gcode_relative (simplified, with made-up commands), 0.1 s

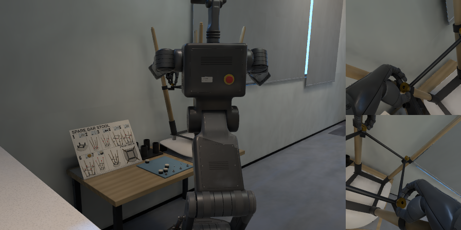R 654 -201 1047, -1 -4 -100, 90 43 -2, 28, tips 16 26 124, 24 68 125, 6 69 125, -10 40 65, -21 39 59. L 686 141 1048, 1 3 -100, -86 -52 -2, 28, tips 15 -27 124, 24 -70 125, 6 -70 125, -10 -40 65, -21 -39 59. Base. Camera -1428 279 1266, 98 -6 -21, -6 -100 0

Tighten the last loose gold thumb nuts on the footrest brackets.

T1 G91 G1 X-0.2 Y0.6 Z0.0 A-0.1 B-0.1 C-8.7 S6.3
T1 M100 (thumb) 1.5 11.4 -4.5
T1 M100 (index) -0.6 -6.0 -1.6
T1 M100 (middle) -0.5 -5.6 -1.8
T1 M100 (ring) 0.0 -0.4 -1.5
T1 M100 (little) 0.4 -0.4 -1.5
T2 G91 G1 X0.4 Y0.0 Z-0.1 A-0.1 B0.4 C-8.8 S23.3
T2 M100 (thumb) 0.7 -7.5 -2.6
T2 M100 (index) -0.5 4.1 -1.0
T2 M100 (middle) 0.0 2.2 -1.3
